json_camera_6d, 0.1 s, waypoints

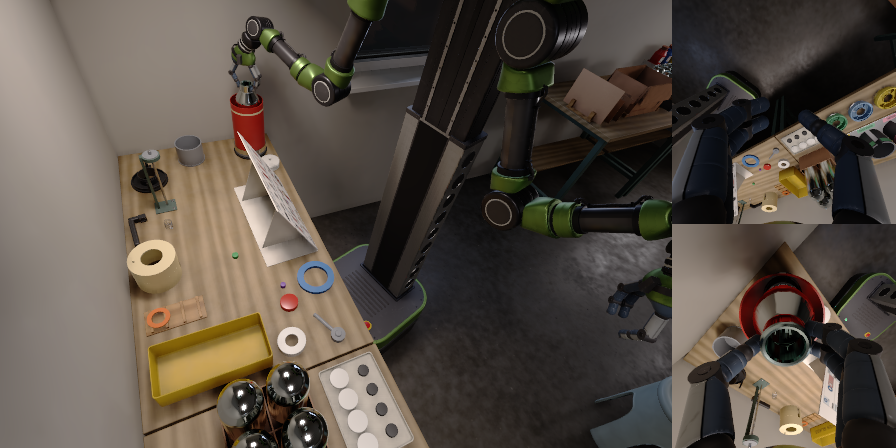R -356 -549 1420, -10 66 74, 97 23 -7, 42, tips 0 -30 145, 12 30 147, -12 29 147. L 565 192 707, -11 66 74, -26 70 -66, 32, tips 0 25 145, 12 -24 146, -12 -24 146. Base. Camera 1041, 11 -66 -74
{"right": {"position": [-0.356, -0.549, 1.420], "rotation": [0.221, -0.713, 0.665, 0.970, 0.233, -0.073], "gripper": 0.042, "thumb": [0.000, -0.030, 0.145], "index": [0.012, 0.030, 0.147], "middle": [-0.012, 0.029, 0.147]}, "left": {"position": [0.565, 0.192, 0.707], "rotation": [0.958, 0.269, -0.099, -0.265, 0.702, -0.661], "gripper": 0.032, "thumb": [0.000, 0.025, 0.145], "index": [0.012, -0.024, 0.146], "middle": [-0.012, -0.024, 0.146]}, "base": [0.000, 0.000, 0.000]}

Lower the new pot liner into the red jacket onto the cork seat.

{"right": {"position": [-0.358, -0.535, 1.436], "rotation": [0.211, -0.717, 0.665, 0.972, 0.228, -0.062], "gripper": 0.028, "thumb": [0.000, -0.009, 0.139], "index": [0.012, 0.012, 0.142], "middle": [-0.012, 0.011, 0.142]}, "left": {"position": [0.565, 0.192, 0.707], "rotation": [0.958, 0.269, -0.099, -0.265, 0.702, -0.661], "gripper": 0.032, "thumb": [0.000, 0.025, 0.145], "index": [0.012, -0.024, 0.146], "middle": [-0.012, -0.024, 0.146]}, "base": [0.000, 0.000, 0.001]}
